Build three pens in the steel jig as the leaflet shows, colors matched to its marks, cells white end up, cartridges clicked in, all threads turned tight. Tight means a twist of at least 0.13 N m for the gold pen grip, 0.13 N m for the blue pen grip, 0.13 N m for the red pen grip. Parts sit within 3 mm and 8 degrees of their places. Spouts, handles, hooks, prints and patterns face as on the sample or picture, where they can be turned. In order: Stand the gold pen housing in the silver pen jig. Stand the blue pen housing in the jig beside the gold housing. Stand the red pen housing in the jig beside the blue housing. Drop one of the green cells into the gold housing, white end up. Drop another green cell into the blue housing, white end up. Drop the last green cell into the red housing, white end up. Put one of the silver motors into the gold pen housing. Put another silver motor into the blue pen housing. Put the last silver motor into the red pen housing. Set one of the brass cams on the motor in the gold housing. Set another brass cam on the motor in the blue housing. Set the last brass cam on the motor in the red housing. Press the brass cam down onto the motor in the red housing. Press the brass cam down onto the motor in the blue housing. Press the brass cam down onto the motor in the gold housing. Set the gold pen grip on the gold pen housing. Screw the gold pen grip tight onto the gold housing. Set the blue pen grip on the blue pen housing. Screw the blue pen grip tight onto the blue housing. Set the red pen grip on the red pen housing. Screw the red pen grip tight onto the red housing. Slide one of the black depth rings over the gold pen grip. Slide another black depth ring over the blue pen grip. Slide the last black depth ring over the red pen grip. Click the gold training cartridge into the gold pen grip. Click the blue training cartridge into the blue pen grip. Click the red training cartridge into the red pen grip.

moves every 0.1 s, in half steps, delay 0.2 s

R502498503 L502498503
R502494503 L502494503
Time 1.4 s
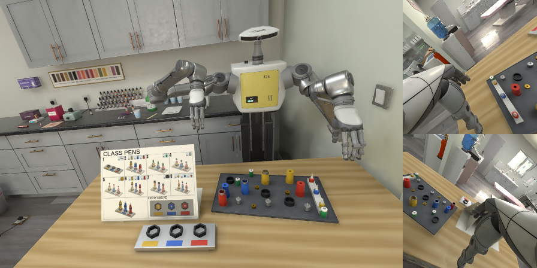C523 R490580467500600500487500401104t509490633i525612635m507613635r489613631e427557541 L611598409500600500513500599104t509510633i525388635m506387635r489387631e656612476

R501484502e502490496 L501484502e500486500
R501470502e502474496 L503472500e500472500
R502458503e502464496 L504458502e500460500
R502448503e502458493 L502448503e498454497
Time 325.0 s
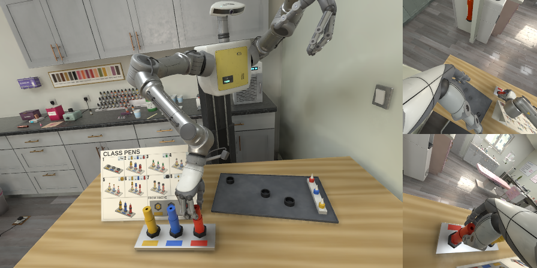C523 R481620372501600500433500426020t516532634i526568635m506568635r489545562e447518442 L563502401433573512447441562104t509510633i525388635m506387635r489387631e591488494

R499498506501610502500t501520494
R499498506501612502500t501520494r499502499
R499498506501608502500t501520494
R502498506501574502500t501520494
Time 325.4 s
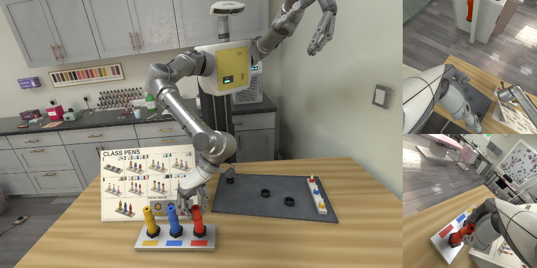C523 R481620372501600500400501507020t516532634i526568635m506568635r489547560e464527437 L563502401433573512447441562104t509510633i525388635m506387635r489387631e591488494

R502498506501532502500t501520494
Rt500520494
Rt500520494
Rt500520494
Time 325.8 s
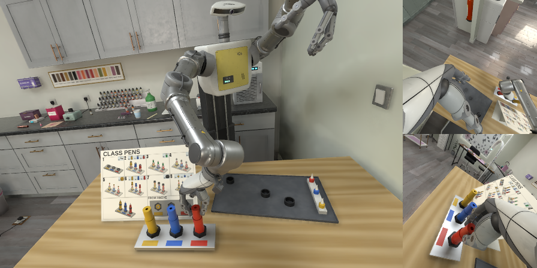C523 R481620372500600501405500530020t516532634i526568635m506568635r488547560e472533436 L563502401433573512447441562104t509510633i525388635m506387635r489387631e591488494

Rt500517495i498491498m500492497
R501498504498502501500t500507498i499496499m500497499
R501498504498506501500t500499500i500501500m500501500
hold
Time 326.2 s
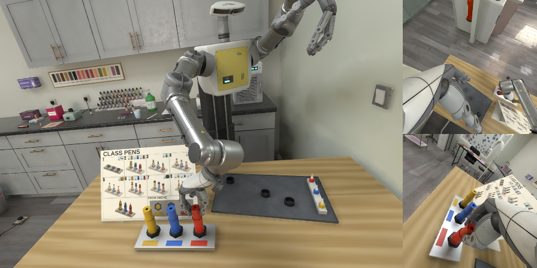C523 R481620372500600500405500531020t515532634i526568635m506568635r488547560e472533436 L563502401433573512447441562104t509510633i525388635m506387635r489387631e591488494

Ri500501500m500501500
Rt500500499i500501500m500501500
R501498504500498500500t500498500i500503500m500502500
R500498503500470500500m500503500e491480502
R500496503500432500500t500498500m500502500
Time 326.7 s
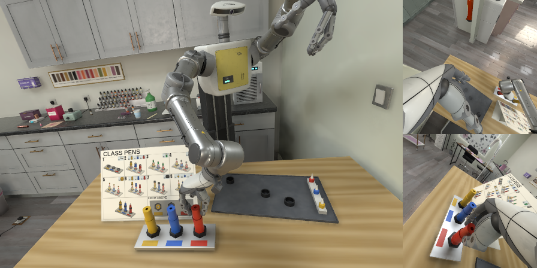C523 R481621372500600500405500532025t515529634i526571635m506570635r488547560e473534436 L563502401433573512447441562104t509510633i525388635m506387635r489387631e591488494

R499494506500412500500
R500494507500406500500
R501494504499406498500r500498504
R502496503500408497500t500501500
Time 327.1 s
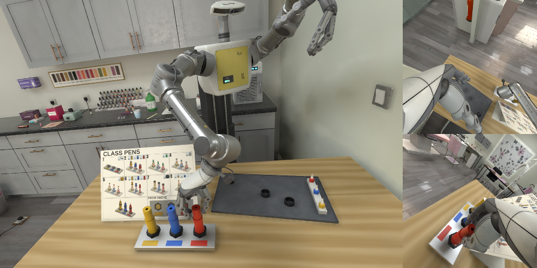C523 R481621372499600500403499475029t515527634i526572635m506572635r488547560e461523437 L563502401433573512447441562104t509510633i525388635m506387635r489387631e591488494

R502496503500408500500i500501500m500501500r501498507
R501496504500406500500r501499506
R501496504499406498500r500499505
R500496503499406498500r500499503
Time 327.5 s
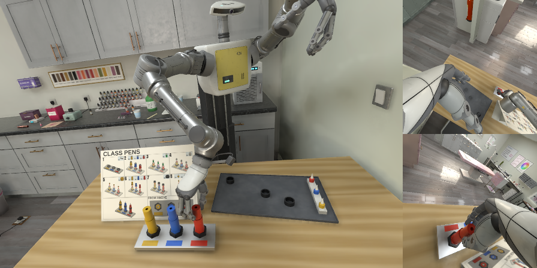C523 R481621372499600500441500420029t515528634i526573635m506573635r489544567e447516442 L563502401433573512447441562104t509510633i525388635m506387635r489387631e591488494

R500496503500408497500r500499502
R501498504502410499500e467490520
R498496501499438498500r500500501
hold
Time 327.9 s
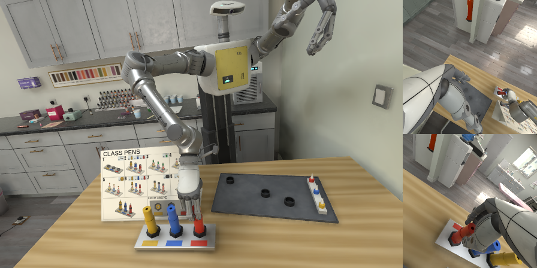C523 R481621373499600501505502400029t515528634i526573635m506573635r489543571e437512447 L563502402433573512447441562104t509510633i525388635m506387635r489387631e591488494

hold
R501496502499500498500
hold
hold
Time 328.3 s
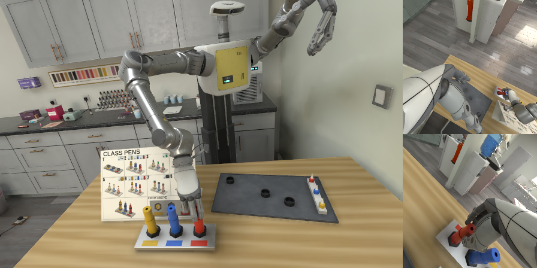C523 R481620372500600500517500401029t515528634i526573635m506573635r489543571e435512448 L563502401433573512447441562104t509510633i525388635m506387635r489387631e591488494

R502498506500496500500i500499500
R502498506500490500500t500503500i500495500m500496500
R501498504t501504500
Ri500495500m500495500
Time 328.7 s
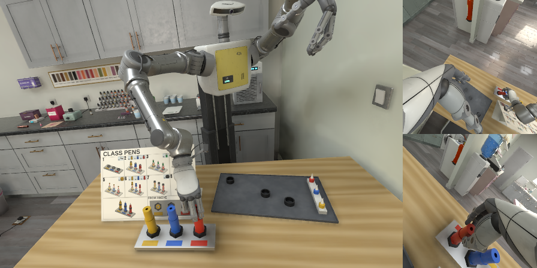C523 R481620372500600500521500402026t515529634i526571635m506571635r489543571e435512448 L563502401433573512447441562104t509510633i525388635m506387635r489387631e591488494

Rt500499500m500495500
Ri499500500
Rt500504499i499497499m500499499
Rt501513497i499494498m500497498r500500498
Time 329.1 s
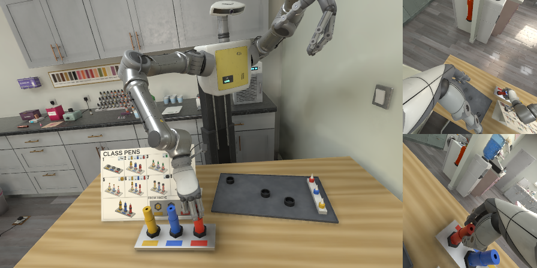C523 R481620372500600500521500402023t515528634i526568636m506567636r489543571e435512448 L563502401433573512447441562104t509510633i525388635m506387635r489387631e591488494

R502498506500506500500t501514497r500500497
R502498506500520500500t501514497i499493498m500495498r500500497
R502498506500552500500t501515496i499492498m500494498r500500497e520510487
R502498506500582500500t501516495i498491497m500493497r500500497
